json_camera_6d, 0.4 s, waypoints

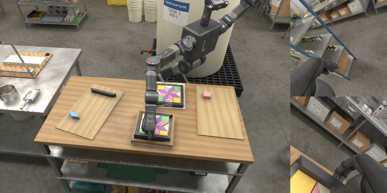R 39 220 1263, 2 75 67, -14 66 -74, 14, tips 16 33 124, 24 61 125, 7 61 126, -10 43 56, -22 42 51. L 818 -619 1591, 1 73 69, -66 -51 55, 96, tips 15 12 123, 21 -106 124, 4 -106 125, -13 -107 122, -28 -104 102. Base. Camera 1100, -1 -73 -69
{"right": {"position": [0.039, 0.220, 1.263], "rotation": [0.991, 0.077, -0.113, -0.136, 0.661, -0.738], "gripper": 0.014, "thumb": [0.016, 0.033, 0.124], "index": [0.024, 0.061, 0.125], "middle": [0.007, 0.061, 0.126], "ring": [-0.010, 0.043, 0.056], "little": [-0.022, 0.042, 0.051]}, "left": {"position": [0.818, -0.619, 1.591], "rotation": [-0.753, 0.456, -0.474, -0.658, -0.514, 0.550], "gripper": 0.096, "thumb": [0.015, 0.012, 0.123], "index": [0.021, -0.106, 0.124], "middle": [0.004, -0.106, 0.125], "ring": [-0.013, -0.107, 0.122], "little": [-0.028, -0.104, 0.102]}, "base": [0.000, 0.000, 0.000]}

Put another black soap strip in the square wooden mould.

{"right": {"position": [0.038, 0.227, 1.269], "rotation": [0.990, 0.078, -0.114, -0.137, 0.662, -0.737], "gripper": 0.000, "thumb": [0.018, 0.052, 0.117], "index": [0.022, 0.052, 0.122], "middle": [0.006, 0.051, 0.121], "ring": [-0.010, 0.043, 0.056], "little": [-0.021, 0.041, 0.051]}, "left": {"position": [0.818, -0.619, 1.591], "rotation": [-0.753, 0.456, -0.474, -0.658, -0.514, 0.550], "gripper": 0.096, "thumb": [0.015, 0.012, 0.123], "index": [0.021, -0.106, 0.124], "middle": [0.004, -0.106, 0.125], "ring": [-0.013, -0.107, 0.122], "little": [-0.028, -0.104, 0.102]}, "base": [0.000, 0.000, 0.000]}
